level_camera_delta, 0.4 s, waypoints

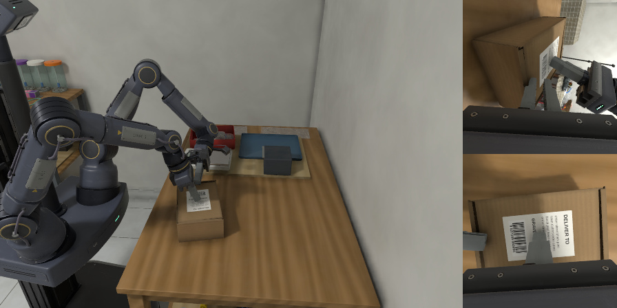R -116 652 891, 34 94 4, 13 -1 -99, 0. L -120 649 987, -11 41 -90, -6 -91 -41, 11. Base. Camera 741, 0 48 88, 100 0 0

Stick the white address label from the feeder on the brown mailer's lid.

R495504536501500501500 L500505497501500500501 B500500500
